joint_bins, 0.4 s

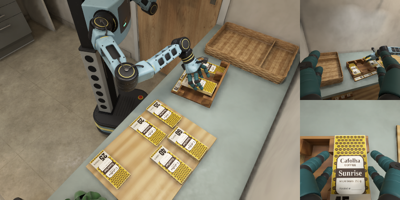R joints 71 53 -76 112 -139 83 -14, 569 -236 925, 59 -18 -78, -29 -96 1, 79, tips 19 -47 131, 19 48 131, -19 44 132, -19 -43 131. L joints 18 32 52 143 -80 91 -88, 355 273 1227, 75 -66 -7, -65 -76 5, 112, tips 19 66 131, 19 -66 131, -19 -66 131, -19 66 131. Torso joints 656. Base. Camera 471 -986 1687, -13 60 -79, 98 22 0

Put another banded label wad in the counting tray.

118 125 122 120 116 116 133 179 128 128 128 128 128 128 128 128 128 128 128 128 128 128 128 128 128 128 128 255 128 128 128 128 128 128 128 128 128 128 128 128 128 128 128 128
